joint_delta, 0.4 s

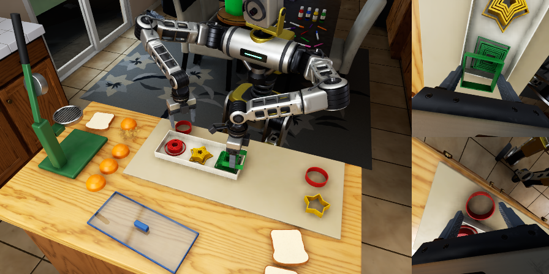R joints 110 46 -120 120 -85 69 12, 374 -174 994, 0 1 -100, -84 54 0, 80. L joints 107 30 -114 98 -77 74 -11, 450 117 1016, 0 1 -100, -96 -27 0, 75. Torso joints 480. Base. Camera 1139 438 1843, -60 -39 -69, -54 84 -1

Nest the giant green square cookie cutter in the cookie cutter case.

R500500500499501500499500 L488457510499494492511490 B500500500
